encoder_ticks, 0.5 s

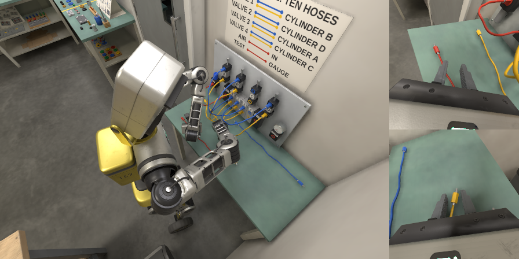R joints 74 -16 -129 57 75 -102 -21, 425 -66 25, 16 -77 -61, -98 -20 0, 33. L joints 87 9 -139 122 69 -102 13, 283 226 69, 26 74 -62, 94 -33 0, 30. Torso joints 463. Base. Camera 110 -379 986, 16 51 -84, 93 -37 -5
2885,1868,585,2691,2898,891,1814,33,3038,2155,463,3431,2832,889,2197,30,463,0,0,2048

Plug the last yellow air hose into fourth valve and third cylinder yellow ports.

2850,1871,612,2660,2853,881,1801,33,3037,2155,463,3430,2832,890,2197,30,464,0,0,2048
